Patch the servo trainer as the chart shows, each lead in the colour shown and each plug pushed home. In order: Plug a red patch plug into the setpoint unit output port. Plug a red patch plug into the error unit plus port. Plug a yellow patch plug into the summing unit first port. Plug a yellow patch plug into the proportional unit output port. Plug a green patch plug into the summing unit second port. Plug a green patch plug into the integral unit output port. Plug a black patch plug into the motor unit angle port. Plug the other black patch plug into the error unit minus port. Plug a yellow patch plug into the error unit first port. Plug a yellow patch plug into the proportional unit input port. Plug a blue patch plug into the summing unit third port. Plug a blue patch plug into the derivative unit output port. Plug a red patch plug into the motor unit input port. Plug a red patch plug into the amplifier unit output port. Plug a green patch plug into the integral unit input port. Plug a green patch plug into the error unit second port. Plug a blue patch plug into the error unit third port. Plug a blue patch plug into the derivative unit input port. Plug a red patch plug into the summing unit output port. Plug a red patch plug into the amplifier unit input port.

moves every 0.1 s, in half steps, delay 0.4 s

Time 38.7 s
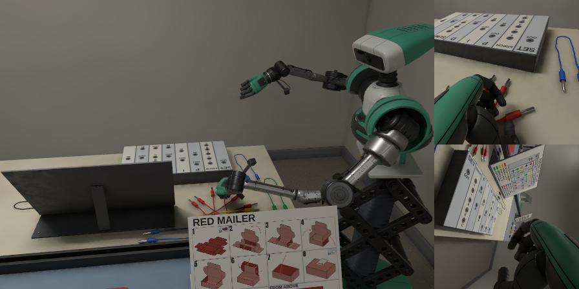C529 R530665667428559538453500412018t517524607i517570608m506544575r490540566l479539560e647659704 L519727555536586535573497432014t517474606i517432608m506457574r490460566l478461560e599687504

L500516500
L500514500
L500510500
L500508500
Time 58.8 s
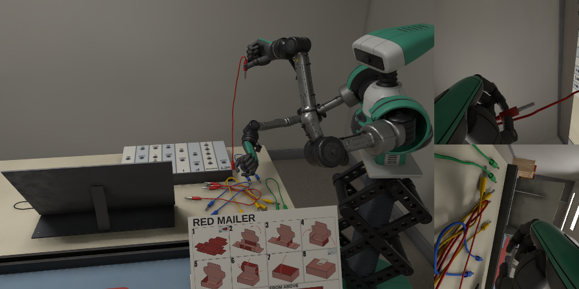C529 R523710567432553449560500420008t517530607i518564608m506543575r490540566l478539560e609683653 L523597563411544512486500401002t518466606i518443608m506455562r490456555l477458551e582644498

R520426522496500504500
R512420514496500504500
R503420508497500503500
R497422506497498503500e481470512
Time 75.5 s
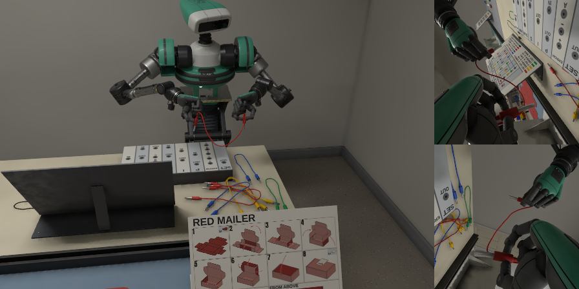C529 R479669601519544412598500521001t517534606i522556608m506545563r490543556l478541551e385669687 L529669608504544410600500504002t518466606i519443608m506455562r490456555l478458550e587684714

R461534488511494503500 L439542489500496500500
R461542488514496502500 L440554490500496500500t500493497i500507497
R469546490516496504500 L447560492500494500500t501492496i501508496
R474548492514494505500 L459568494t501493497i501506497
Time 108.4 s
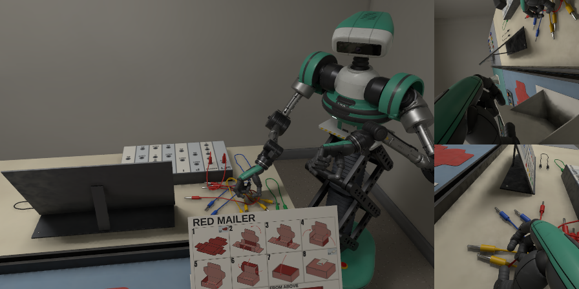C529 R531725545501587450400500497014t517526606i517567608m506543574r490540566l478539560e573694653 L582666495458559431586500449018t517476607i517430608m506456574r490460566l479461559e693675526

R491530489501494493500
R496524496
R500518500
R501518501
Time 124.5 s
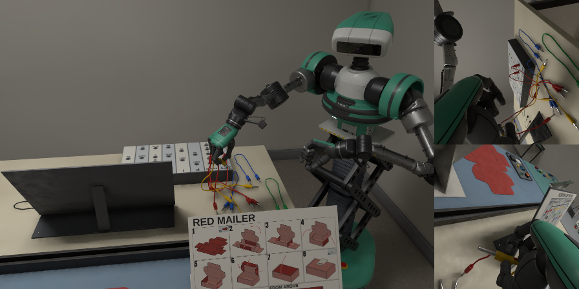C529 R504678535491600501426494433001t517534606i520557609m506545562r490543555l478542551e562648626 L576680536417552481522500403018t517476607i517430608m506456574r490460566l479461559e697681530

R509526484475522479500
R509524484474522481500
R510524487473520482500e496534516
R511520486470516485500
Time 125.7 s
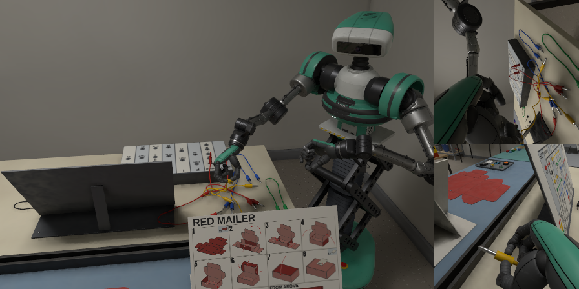C529 R511692523517579441404499471001t518534606i519557608m506545563r490543555l478542551e564669633 L576680536417552481522500403018t517476607i517430608m506456574r490460566l479461559e697681530

R508474497463502493500e499522527
R510468498462500491500e499520524
R510470498463500490500t502511495i502489494
R507474498469500492500t501510495i501490494r500500499
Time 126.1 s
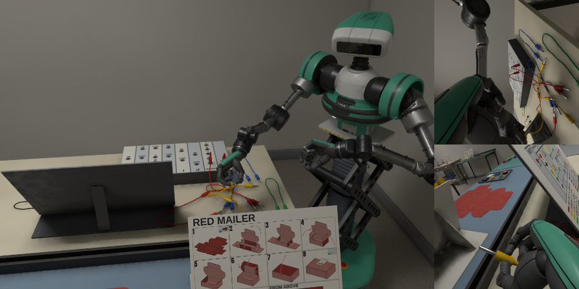C529 R514692520518556419402500478001t518534606i519557609m506545563r490543556l478542551e568681639 L576680536417552481522500403018t517476607i517430608m506456574r490460566l479461559e697680530

R504480498477500495500i501491495
R504490498t501509495
hold
hold
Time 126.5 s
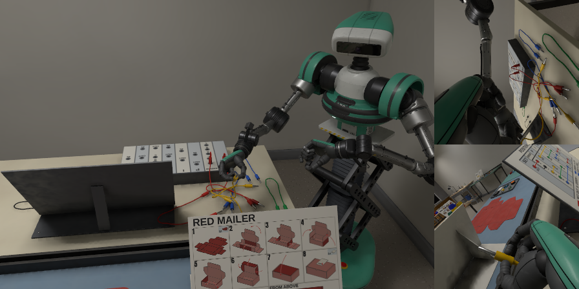C529 R516685519521535409402500478001t518534607i520557609m506545563r490543556l478542551e569684642 L576680536417552481522500403018t517476607i517430608m506456574r490460566l479461559e697681530

hold
R500490503506498503500
R503480506514496505500
R506468508524494506500t502510495i501490494e468472508
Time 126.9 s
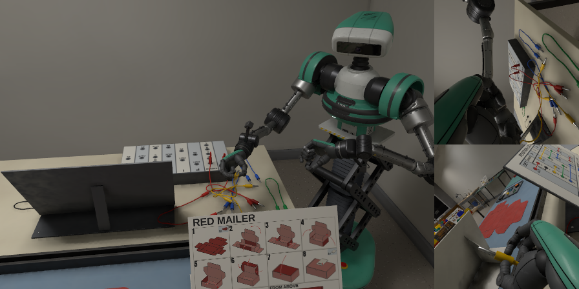C529 R517683519521528406402500478001t518534606i519557609m506545563r490543556l478542551e570686642 L576680536417552481522500403018t517476607i517430608m506456574r490460566l479461559e697681530

R509462511533492509500t502509496i501491495e455456510
R506460514537492510500t502510495i502490494e458448504
R506460514537492510500t501512494i502489494e466448495
R509460511534492510500t502514493i502487492
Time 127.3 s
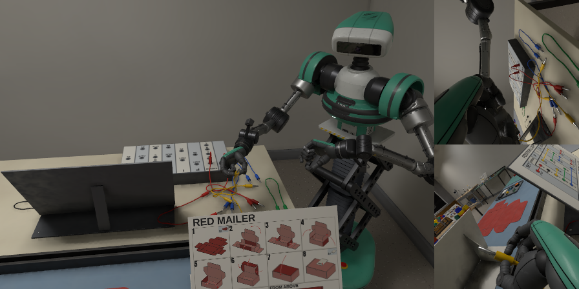C529 R517681519522535409403499476001t518534606i519557609m506545563r490543556l478542551e569684643 L576680536417552481522500403018t517476607i517430608m506456574r490460566l479461559e697681530

R509460511536492512500t502516492i502485491
R509460511536490512500t502517490i503484489
R509462514533488512500t503519489i504482488
R508466515530484515500
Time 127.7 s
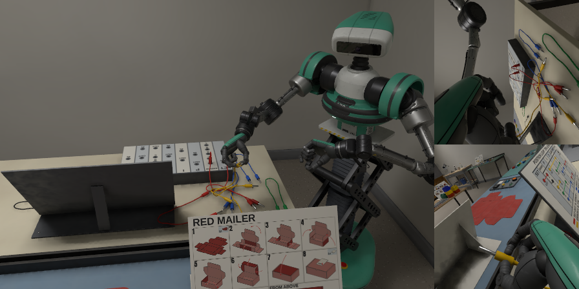C529 R518673523523561424404499470001t518534606i518557609m506545563r490543556l478542551e559672643 L576680536417552481522500403018t517476607i517430608m506456574r490460566l479461559e697681530

R509470517527480518500
R510470515525478518500t502514492i503486491m500500499
R509472517525478518500t501510495i502490494
R512472517525478521500t501509496i502491495
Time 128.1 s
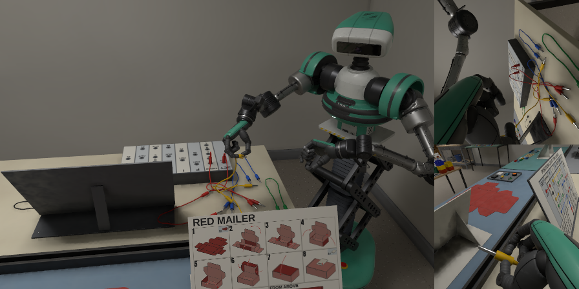C529 R520667526522577440407499464001t518535607i519557609m506545563r490543556l478542551e557664640 L576680536417552481522500403018t517476607i517430608m506456574r490460566l479461559e697681530

R512472517525478521500
R512472517525478518500t501509495
R512472517525478518500
R512472517525478518500
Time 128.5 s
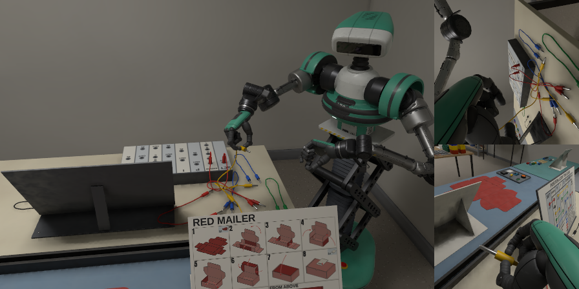C529 R521661530519589459414495449001t518534607i518557609m506545562r490543556l478542551e555656638 L576680536417552481522500403018t517476607i517430608m506456574r490460566l479461559e697681530

R512474517525478518500
R512474517523478519500
R512474517525478521500
R512474517525478521500
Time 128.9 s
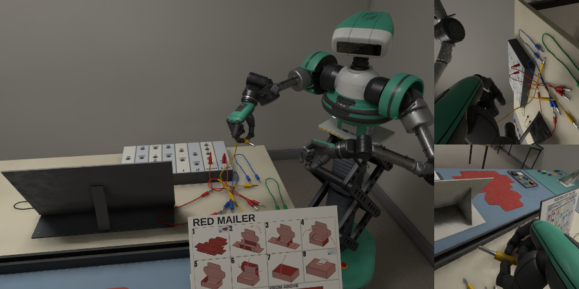C529 R523656534511597478425494435001t518534607i519557609m506545562r490543556l478542551e554649636 L576680536417552481522500403018t517476607i517430608m506456574r490460566l479461559e697681530

R512474517523478519500
R512472517519478521500
R512470517513478524500e493478510
R512468517511476527500
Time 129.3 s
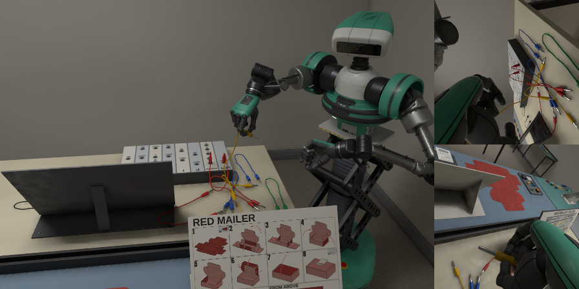C529 R525650539498600497437496422001t518534607i519557609m506545562r490543556l478542551e555642634 L576680536417552481522500403018t517476607i517430608m506456574r490460566l479461559e697681530

R512468517508476527500
R512470517509474525500
R510468515509474525500
R510468515508476527500
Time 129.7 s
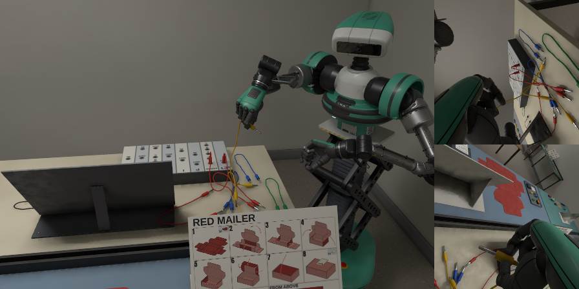C529 R527644542481598507451497413001t518534607i519557609m506545562r490543556l478542551e555637634 L576680536417552481522500403018t517476607i517430608m506456574r490460566l479461559e697681530

R510470518508476527500
R510470518508474527500e491498516
R510468518509474525500 L499500501
R509468517509476525500 L490500505499502501500
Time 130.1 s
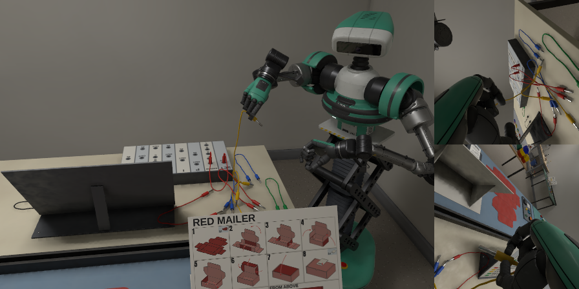C529 R529637546461592508469495405001t518534607i519557609m506545562r490543556l478542551e552635638 L576680536417552481522500403018t517476607i517430608m506456574r490460566l479461559e697680530

R510466515508476527500 L480500509500506503500
R510462515505476527500 L469498515500508503500
R510458512501474525500 L461498521500510503500
R509452511496474524500 L457498522499512504500
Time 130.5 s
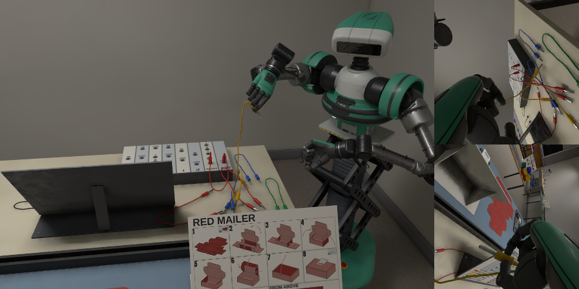C529 R530631549443582504488497401001t518534607i519557609m506545562r490543556l478542551e550634642 L576681537417552481522500402018t517476607i517430608m506456574r490460566l479461559e697681530

R509448508496474524500t502511494i502489493m500500501 L454500523500512506500
R510446507496474524500t502513493i502487492 L455500521500512506500
R507446507495474523500t502515492i502486491 L457500522499512504500
R509446508494474524500t502516491i501484490 L457498522499512504500
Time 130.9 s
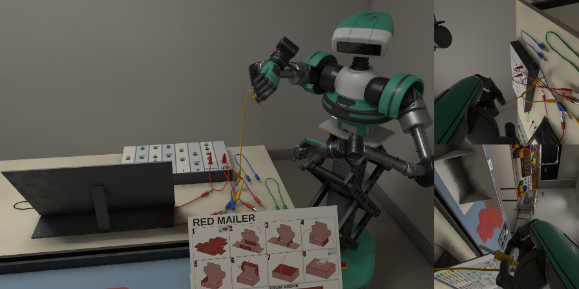C529 R531622552428569494507499400001t518534607i519557609m506545562r490543556l478542551e548632646 L569680540414550486516500401018t517476607i517430608m506456574r490460566l479461559e690683530

R507450507495474523500t502518489i503483488 L458498521500510506500
R506458505496478518500 L465500517500508506500
R504468504496484513500 L475500512499506504500
R503482503497492509500 L487500507499504501500
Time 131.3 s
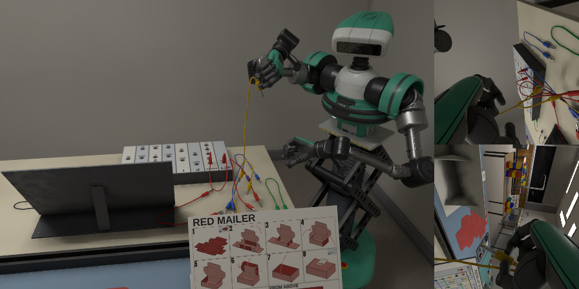C529 R533610552420555477527498404001t519534607i518557609m506545563r490543556l478542551e547630651 L559680545412547494507500400018t517476607i517430608m506456574r490460566l479461559e679685531

hold
hold
hold
hold
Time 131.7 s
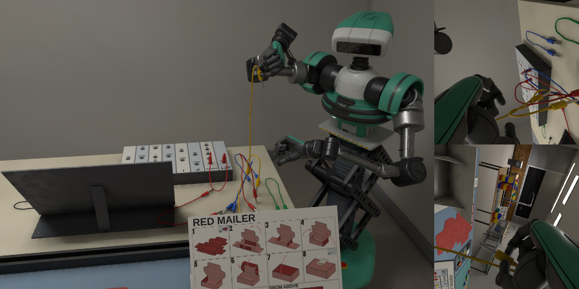C529 R534602553418544464540500408001t519534607i518557609m506545563r490543556l478542551e546629654 L552680548410544499501500400018t517476607i517430608m506456574r490460566l479461559e671685533

hold
L501498499
hold
hold
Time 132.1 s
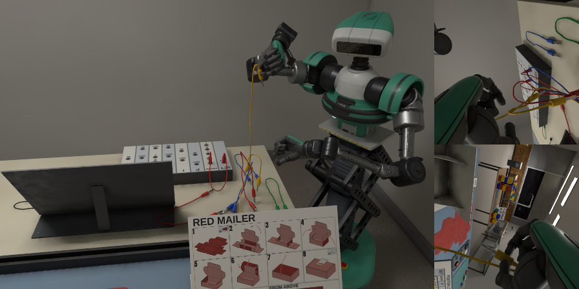C529 R534601553418544464540500408001t519534607i518557609m506545563r490543556l478542551e545629655 L552680548410544499501500400018t517476607i517430608m506456574r490460566l479461559e670685533

hold
hold
hold
hold
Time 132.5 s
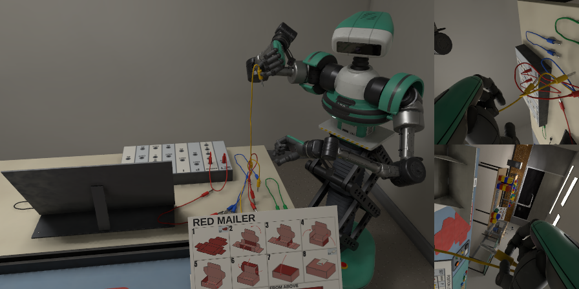C529 R534601553418544464540500408001t519534607i518557609m506545563r490543556l478542551e545629655 L552680548410544499501500400018t517476607i517430608m506456574r490460566l479461559e670685533

hold
hold
hold
hold
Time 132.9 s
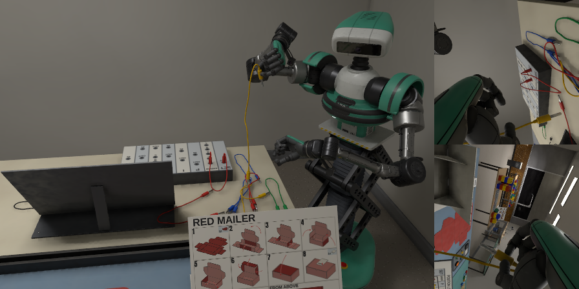C529 R534601553418544464540500408001t519534607i518557609m506545563r490543556l478542551e545629655 L552680548410544499501500400018t517476607i517430608m506456574r490460566l479461559e670685533

hold
hold
hold
hold
